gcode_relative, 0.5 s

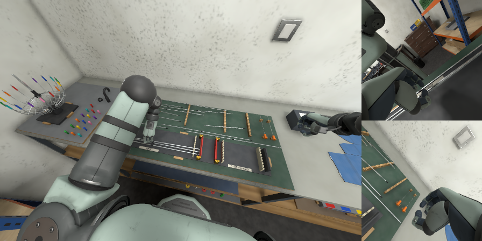R 490 -400 219, 1 1 -100, 100 0 1, 3, tips 15 28 90, 15 51 92, 5 37 62, -9 34 56. L 401 250 63, -12 13 -98, 98 14 -10, 2, tips 14 -28 90, 15 -50 92, 6 -36 62, -8 -34 56. Base. Head 12 52. Camera 128 14 627, 60 13 -79, 21 -98 0

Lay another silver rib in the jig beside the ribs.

T1 G91 G1 X0.0 Y0.0 Z0.0 A0.0 B0.0 C0.0 S3.0
T2 G91 G1 X-0.4 Y0.2 Z-14.9 A0.0 B0.7 C0.0 S2.3
